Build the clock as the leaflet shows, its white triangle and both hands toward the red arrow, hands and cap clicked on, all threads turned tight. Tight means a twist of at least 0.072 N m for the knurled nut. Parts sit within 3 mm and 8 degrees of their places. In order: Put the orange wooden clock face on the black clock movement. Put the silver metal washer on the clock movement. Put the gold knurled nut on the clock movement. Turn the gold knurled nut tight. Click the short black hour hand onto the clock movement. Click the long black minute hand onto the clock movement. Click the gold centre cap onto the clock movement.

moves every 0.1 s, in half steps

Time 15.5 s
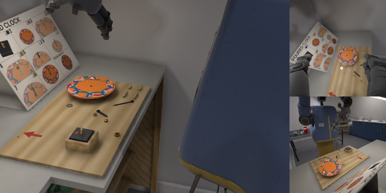C529 R455573500480568571594533494152t500408677i515590678m485590678e532439492

R501498497
B496501498
B486504492
B472508485
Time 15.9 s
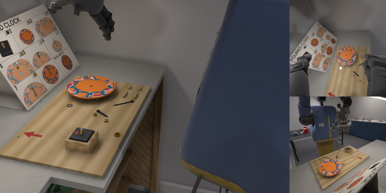C529 R458574500482568571594533493152t500408677i515590678m485590678e534439490

B459513478
B449516472
B444518469
B441518468
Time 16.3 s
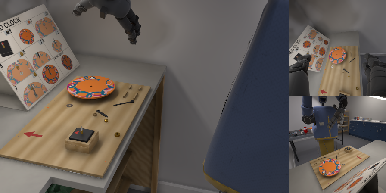C529 R479573491487568572593533485152t500408677i515590678m485590678e552439478

B443518468
B449516472
B459513477
B471508484
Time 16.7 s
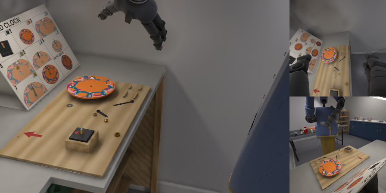C529 R497573483493568573592533478152t500408677i515590678m485590678e569440464

B485504492
hold
hold
hold
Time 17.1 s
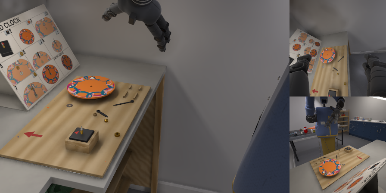C529 R498574483493568573592533477152t500408677i515590678m485590678e572440461

hold
hold
hold
hold
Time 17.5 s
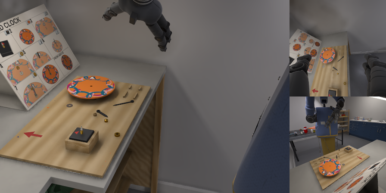C529 R499573483493568573592533478152t500408677i515590678m485590678e572439461

hold
hold
hold
Rt500499499i500501499m500501499
Rt500493496i500507496m500507496
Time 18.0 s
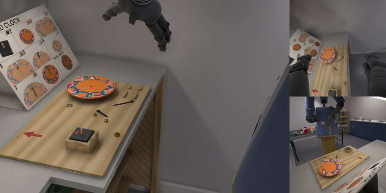C529 R498573483493568573592533478152t500408677i515590678m485590678e572439461

Rt500483489i500517490m500517490
Rt500476483i500524485m500524485
Rt500479484i500522486m500522486
Ri500514490m500514490
